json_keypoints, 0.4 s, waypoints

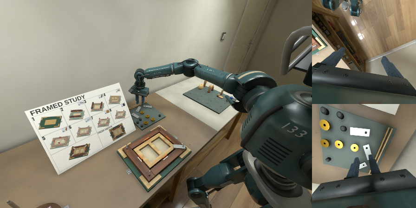R 535 -503 879, -1 0 -100, 93 -36 -1, 28. L 349 290 1057, 0 0 -100, 0 100 0, 110. Base. Camera 482 296 1432, -6 -82 -57, -100 3 6
{"right": {"points": [536.4, -502.2, 998.6, 513.0, -494.1, 878.7, 557.8, -511.1, 878.4]}, "left": {"points": [348.8, 289.7, 1176.6, 348.9, 354.7, 1056.5, 348.8, 224.7, 1056.6]}, "base": [0.0, 0.0, 0.000]}

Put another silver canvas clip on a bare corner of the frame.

{"right": {"points": [548.9, -516.5, 973.1, 524.7, -510.9, 853.3, 570.5, -525.0, 853.0]}, "left": {"points": [348.7, 289.7, 1176.6, 348.7, 354.7, 1056.6, 348.7, 224.7, 1056.6]}}
